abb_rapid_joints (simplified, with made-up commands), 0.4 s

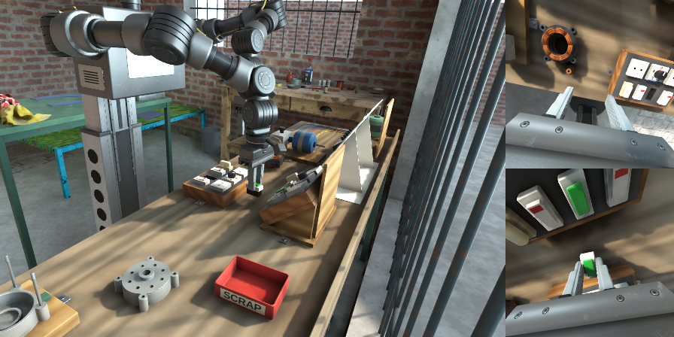R joints 96 2 -126 65 -59 20 -17, 619 -107 66, 0 0 -100, -11 -99 0, 23. L joints 109 12 -116 112 -63 10 7, 465 100 157, 0 0 -100, 0 -100 0, 60. Torso joints 764. Base. Camera 978 -828 457, -42 82 -39, 88 48 6
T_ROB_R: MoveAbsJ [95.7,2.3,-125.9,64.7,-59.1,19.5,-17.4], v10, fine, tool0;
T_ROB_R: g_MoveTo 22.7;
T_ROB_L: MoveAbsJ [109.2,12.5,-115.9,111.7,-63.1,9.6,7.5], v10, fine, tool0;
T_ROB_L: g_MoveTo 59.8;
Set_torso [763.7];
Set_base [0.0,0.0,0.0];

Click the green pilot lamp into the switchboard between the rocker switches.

T_ROB_R: MoveAbsJ [103.8,9.9,-118.1,89.4,-64.2,13.8,-7.0], v300, fine, tool0;
T_ROB_R: g_MoveTo 12.5;
T_ROB_L: MoveAbsJ [109.2,12.5,-115.9,111.6,-63.1,9.7,7.4], v10, fine, tool0;
Set_base [0.1,0.0,0.0];
